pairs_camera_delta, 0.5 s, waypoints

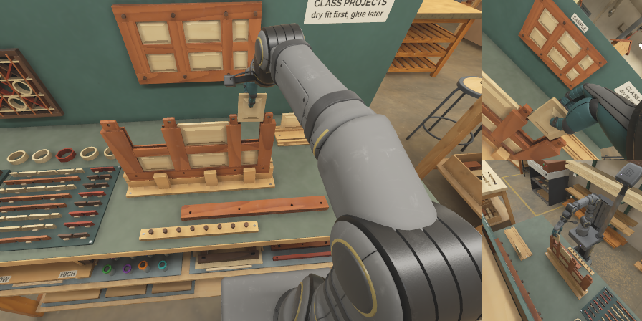R 24 -151 555, -6 58 81, -11 -82 57, 10, tips 13 28 104, 20 51 105, 5 50 105. Base. Head -5 48. Camera 1493, 0 -67 -74

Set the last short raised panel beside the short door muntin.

position x=+0 y=+8 z=+8 rotation rx=+0.1 ry=+0.6 rz=-1.3 grip=-10 thumb thumb_x=+2 thumb_y=+20 thumb_z=-8 index index_x=-2 index_y=-9 index_z=-3 middle middle_x=+0 middle_y=-10 middle_z=-5 | base forward=+0 left=+0 turn_left=+0.0 | head pan=-0.1 tilt=+0.0
